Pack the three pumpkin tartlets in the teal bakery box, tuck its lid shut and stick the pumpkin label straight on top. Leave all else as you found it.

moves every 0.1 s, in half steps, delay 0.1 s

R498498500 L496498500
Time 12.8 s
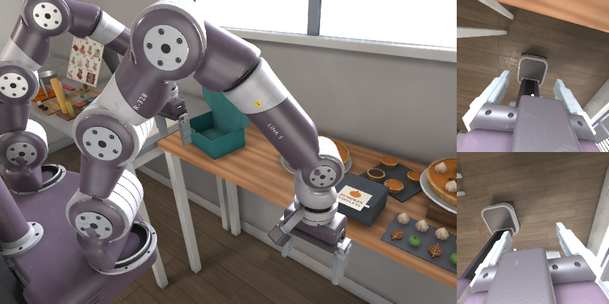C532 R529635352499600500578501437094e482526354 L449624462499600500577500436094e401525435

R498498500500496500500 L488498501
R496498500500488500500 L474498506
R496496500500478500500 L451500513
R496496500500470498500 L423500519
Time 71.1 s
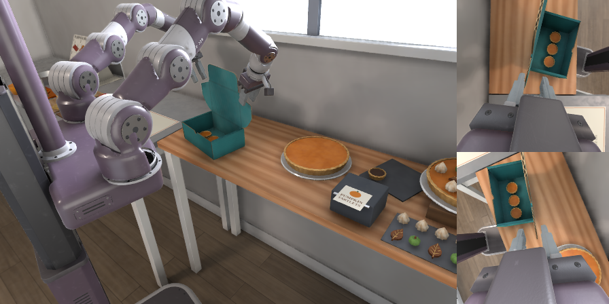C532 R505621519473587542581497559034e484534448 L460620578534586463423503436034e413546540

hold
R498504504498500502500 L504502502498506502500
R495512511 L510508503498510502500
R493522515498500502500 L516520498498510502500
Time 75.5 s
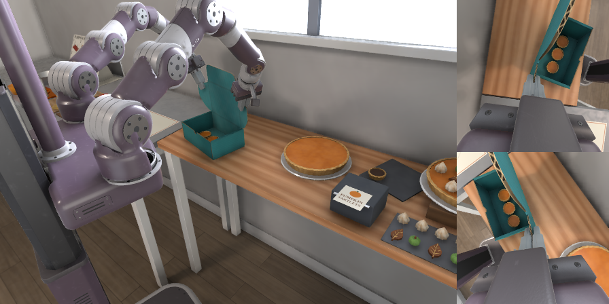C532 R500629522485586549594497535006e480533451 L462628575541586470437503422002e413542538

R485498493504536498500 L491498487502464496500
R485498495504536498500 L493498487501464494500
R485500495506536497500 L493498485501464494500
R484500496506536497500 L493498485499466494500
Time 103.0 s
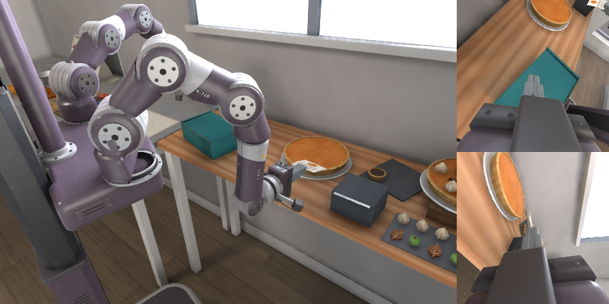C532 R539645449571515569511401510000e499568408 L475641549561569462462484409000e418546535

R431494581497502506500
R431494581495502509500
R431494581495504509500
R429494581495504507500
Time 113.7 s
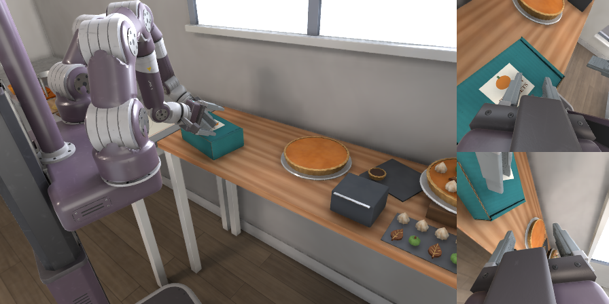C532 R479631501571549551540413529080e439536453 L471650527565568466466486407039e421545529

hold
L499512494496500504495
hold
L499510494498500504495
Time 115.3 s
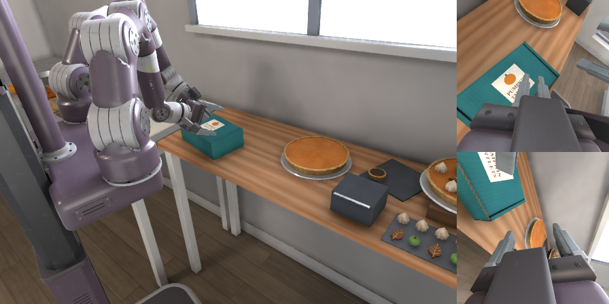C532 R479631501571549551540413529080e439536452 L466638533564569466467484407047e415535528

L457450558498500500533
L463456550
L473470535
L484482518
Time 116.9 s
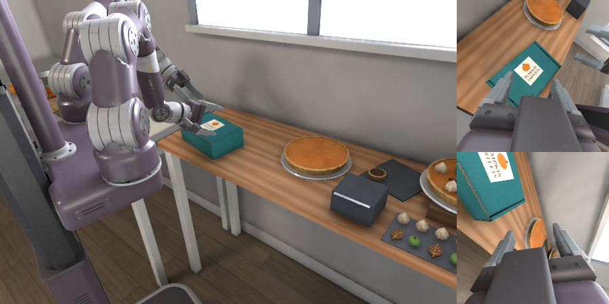C532 R479631501571549551540413529080e439536452 L458629545564568465467483407080e406531531

done
